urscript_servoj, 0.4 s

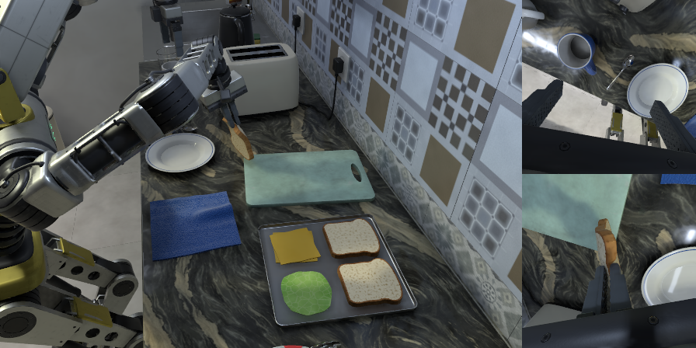R joints 120 13 -112 78 -71 76 -31, 531 -35 152, 27 0 -96, -96 -2 -27, 5. L joints 135 37 -119 70 -58 102 -152, 487 272 263, 0 0 -100, 0 -100 0, 110. Torso joints 336. Base. Camera 143 -919 718, 37 70 -61, 88 -48 -1
servoj([2.1022, 0.2202, -1.9480, 1.3568, -1.2423, 1.3248, -0.5420]) # right
rq_move(243) # right
servoj([2.3577, 0.6453, -2.0786, 1.2304, -1.0058, 1.7881, -2.6540]) # left
rq_move(0) # left
set_torso([0.336])
set_base([0.000, 0.000, 0.0000])

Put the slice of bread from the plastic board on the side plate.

servoj([2.1164, 0.0833, -1.8839, 1.4356, -1.2190, 1.2820, -0.5395]) # right
rq_move(246) # right
set_base([0.000, 0.000, -0.0002])
